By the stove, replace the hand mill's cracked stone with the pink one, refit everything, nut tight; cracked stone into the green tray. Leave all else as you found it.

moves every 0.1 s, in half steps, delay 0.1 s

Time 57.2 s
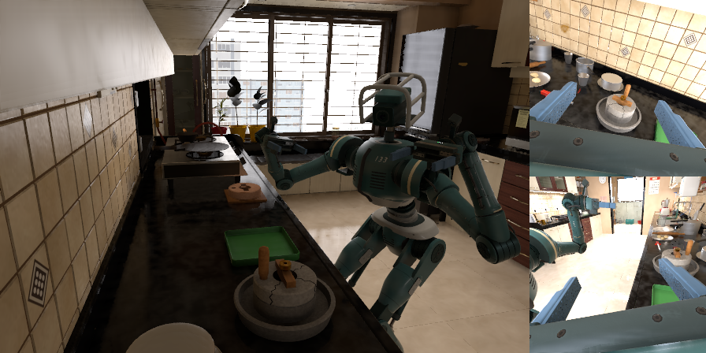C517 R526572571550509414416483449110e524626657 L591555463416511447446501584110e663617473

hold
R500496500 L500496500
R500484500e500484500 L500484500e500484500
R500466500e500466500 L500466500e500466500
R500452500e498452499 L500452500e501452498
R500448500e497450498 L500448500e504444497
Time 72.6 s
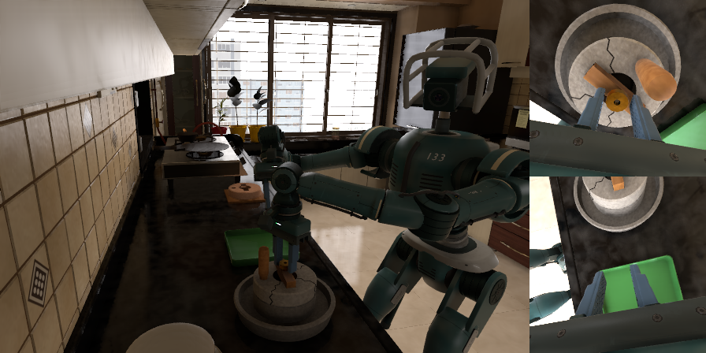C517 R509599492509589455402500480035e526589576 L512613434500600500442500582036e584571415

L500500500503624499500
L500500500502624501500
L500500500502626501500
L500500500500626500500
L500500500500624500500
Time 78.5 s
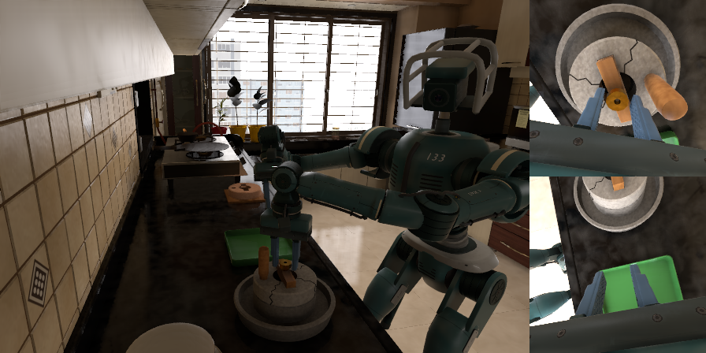C517 R509599492509589455402500480035e526589576 L512612434500600500416500554037e584570415

L500500500500624500500
L501500498502624501500
L500500500502624501500
L500500500500626500500
L500500500500626500500
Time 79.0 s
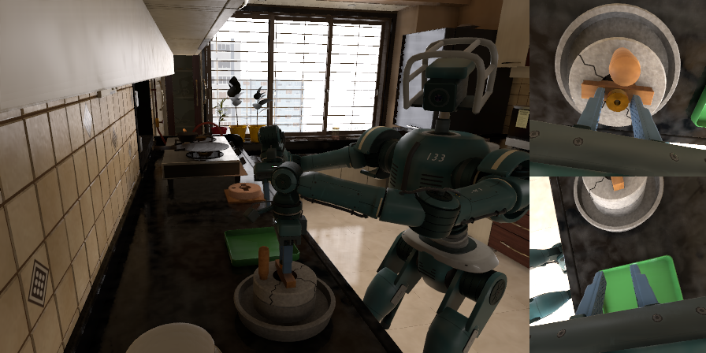C517 R509599492509589455402500480035e526589576 L512612434500600500512500599037e584569414

L500500500501626498500
L500500500501624498500
L500500500503624499500
L500500500502626501500
L499500497502626501500
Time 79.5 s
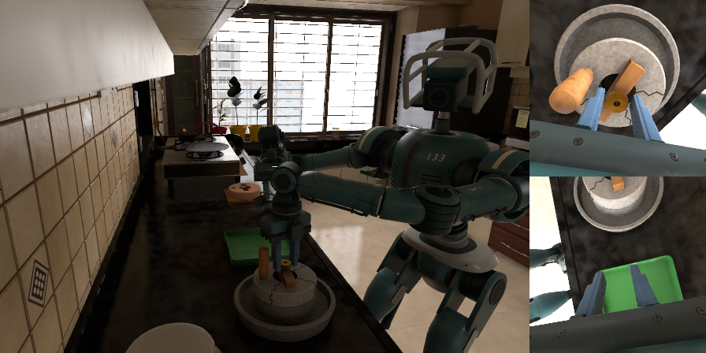C517 R509599492509589455402500480035e526589576 L512612434500600500590500543037e584568414

L500500500500624500500
L500500500500624500500
L499500502500626500500
L500500500501624498464
L500500500501594498500
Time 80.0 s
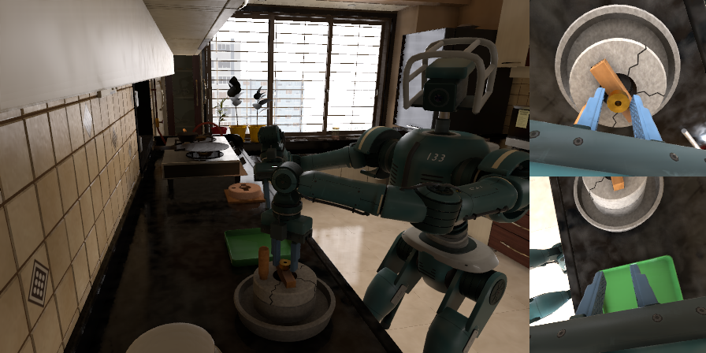C517 R509599492509589455402500480035e526589576 L512612434500600500577500437037e584567414

L500500500500546500500
hold
hold
L499500502500468500500
L499498502500420500500e499510502
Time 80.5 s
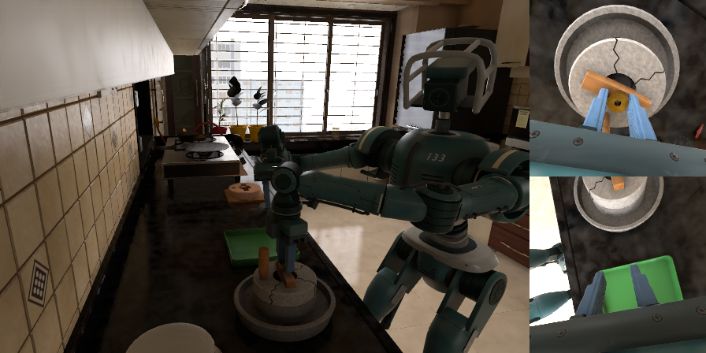C517 R509599492509589455402500480035e526589576 L512612434500600500544500410028e584567414

L499498502500386500500
L499498502499376502500
L499498502499374502500
L500498500500376500500
L500498500500376500500
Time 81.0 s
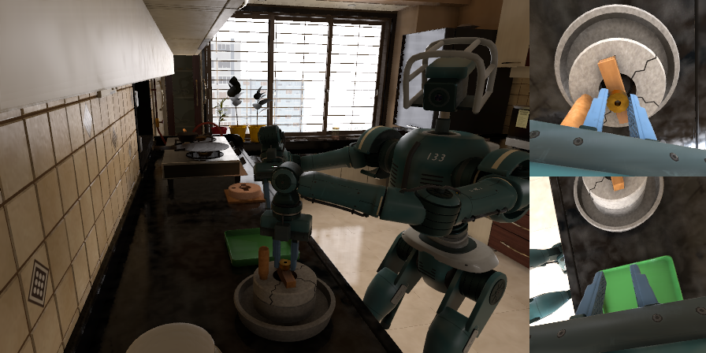C517 R509599492509589455402500480035e526589576 L512612434500600500598500482028e584568414

L500498500497374501500
L500498500498374499500
L500498500498374499500
L500498500497376501500
L500496500497374501500
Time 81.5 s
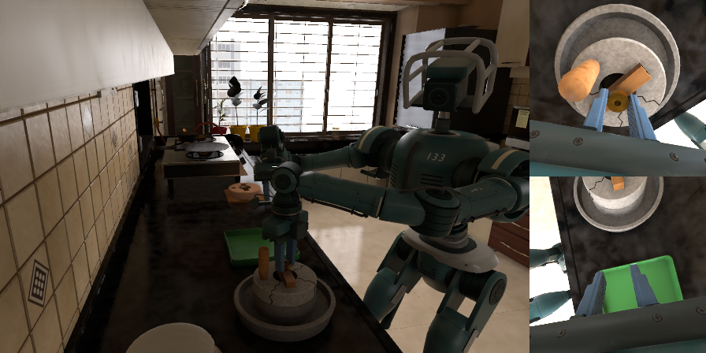C517 R509599492509589455402500480035e526589576 L512612434500600500550500586028e584569414

L499496502499374502500
L499496502499374502500
L499496502497376501500
L499494502498376499500
L499494502498376499500
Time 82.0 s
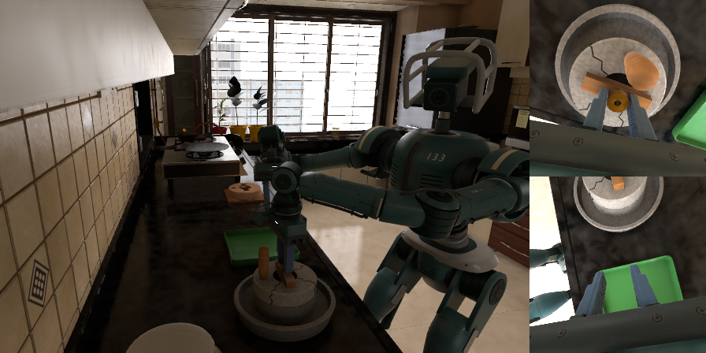C517 R509599492509589455402500480035e526589576 L512612434500600500453500588028e584570414

L499494502497374501500
L499494502497374501500e501508503
L499494502498374499500
L499494502500376500500
L499494502500376500500
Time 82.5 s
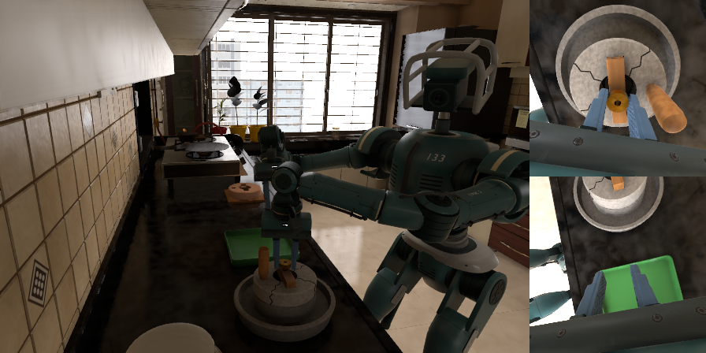C517 R509599492509589455402500480035e526589576 L512612434500600500401500485028e584572415

L499494502500406500500
L499494502500454500500
hold
L499494502500498500500
hold
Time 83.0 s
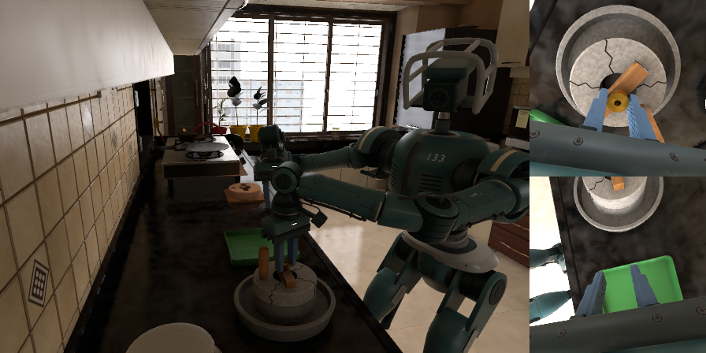C517 R509599492509589455402500480035e526589576 L512612434500600501423500436028e583572415

L500500500
hold
hold
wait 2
L500500500500500500510
L500500500500500500508
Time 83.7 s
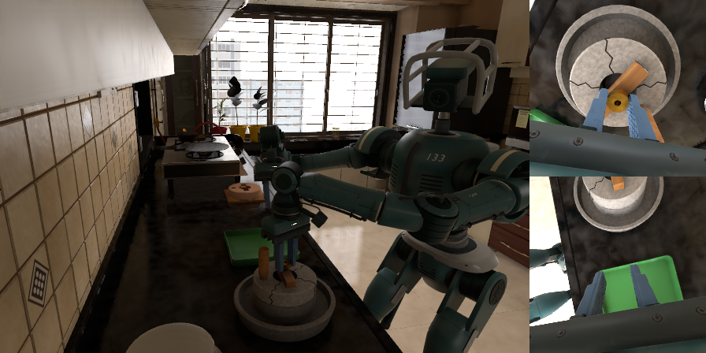C517 R509599492509589455402500480035e526589576 L512612434500600501423500436028e584572415

hold
hold
L500500500500522500500
L499498502500566500500
L499496502500602500500
